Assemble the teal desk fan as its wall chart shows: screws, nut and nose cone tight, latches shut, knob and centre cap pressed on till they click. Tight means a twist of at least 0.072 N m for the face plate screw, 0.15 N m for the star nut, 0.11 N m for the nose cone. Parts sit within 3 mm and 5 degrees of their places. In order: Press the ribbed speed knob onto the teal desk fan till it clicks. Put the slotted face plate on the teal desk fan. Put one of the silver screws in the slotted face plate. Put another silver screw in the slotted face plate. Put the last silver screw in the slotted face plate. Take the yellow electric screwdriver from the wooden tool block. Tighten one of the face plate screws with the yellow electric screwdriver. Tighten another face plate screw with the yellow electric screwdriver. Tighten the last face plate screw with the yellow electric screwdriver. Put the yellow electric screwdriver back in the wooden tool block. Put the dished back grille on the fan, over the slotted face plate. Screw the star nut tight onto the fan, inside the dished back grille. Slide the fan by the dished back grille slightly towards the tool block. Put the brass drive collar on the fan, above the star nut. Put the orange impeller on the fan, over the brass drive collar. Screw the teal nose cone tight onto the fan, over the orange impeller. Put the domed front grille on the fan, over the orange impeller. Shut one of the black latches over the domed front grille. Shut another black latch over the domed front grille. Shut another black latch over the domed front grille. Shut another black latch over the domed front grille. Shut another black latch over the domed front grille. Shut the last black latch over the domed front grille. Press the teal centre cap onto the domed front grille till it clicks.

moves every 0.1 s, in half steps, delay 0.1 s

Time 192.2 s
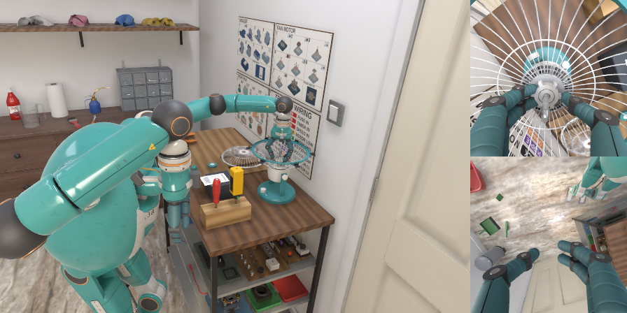C526 R474608383499600500496500600028t500477646i512522647m488522646e416584353 L553654569500600500402500517034t500527645i512475646m488476646e483606594

Lt500502500i500498500m500498500
Lt500502499i500497499m500497499
Lt500503500i500496500m500497500
Lt500510500i500489500m500488500
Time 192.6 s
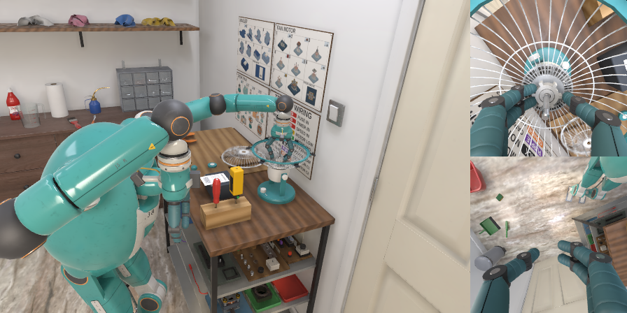C526 R474608383500600500497500600028t500477646i512522647m488522646e416584353 L553653568501600500402501517040t500530645i512473646m488473646e483606594

L500502502t500508500
Lt500506500i500492500m500492500
hold
hold
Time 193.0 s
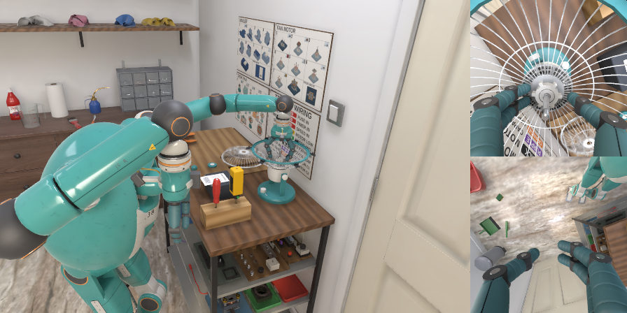C526 R474608383499600500496500600028t500477646i512522647m488522646e416584353 L553653568501600500401501517058t500538645i512463647m488463646e483606594

L500500500500492500500
L500500498500456500500
L500500496500416500500
L500500496500396500500
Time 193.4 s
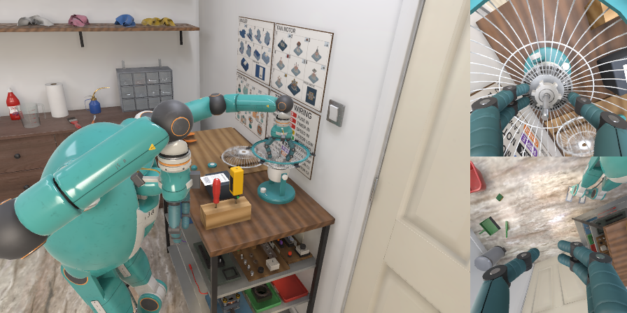C526 R474608383499600500496500600028t500477646i512522647m488522646e416584353 L553653568500600500400500495059t500539645i512462647m488463646e483606594

L502500496500390498500
L502500496500390498500
L502500496500390498500e502492496
L504500498500390500500
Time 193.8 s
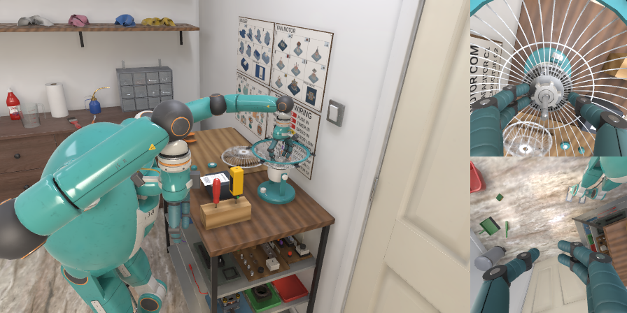C526 R474608383499600500496500600028t500477646i512522647m488522646e416584353 L553654567500600500434500425059t500539645i512462647m488463646e484606593

L504498500500392500500
L504502498500392500500
L504500500500392498500
L504500500500390498500
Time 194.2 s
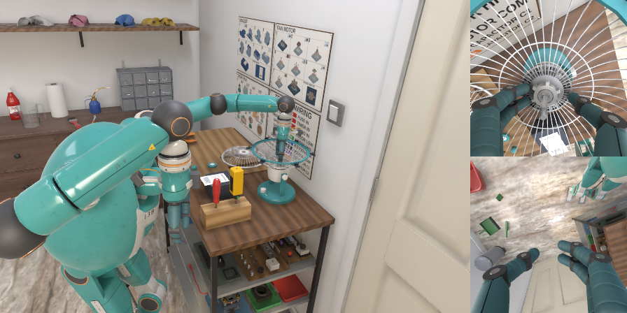C526 R474608383499600500496500600028t500477646i512522647m488522646e416583353 L554653567500600500508500400059t500539645i512462647m488463646e484605592

L504500502502392498500
L504500502502390500500
L502500502500392500500
L502500504500392498500
